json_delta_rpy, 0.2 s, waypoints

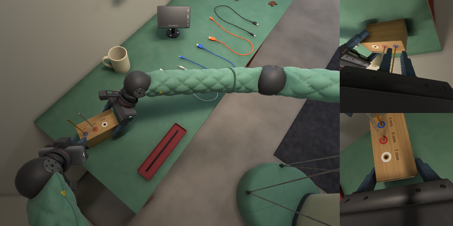R 967 365 54, 25 62 -75, 92 -38 0, 87. L 968 485 124, 41 -47 -78, 76 65 1, 22. Camera 633 446 737, 24 -33 -91, -80 -60 1

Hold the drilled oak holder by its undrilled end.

{"right": {"position": {"x": -0.3, "y": 0.1, "z": 0.4}, "grip": 1.00}, "left": {"position": {"x": -14.3, "y": 36.7, "z": 18.8}, "rotation": {"roll": 0.0, "pitch": 0.1, "yaw": -0.1}}}
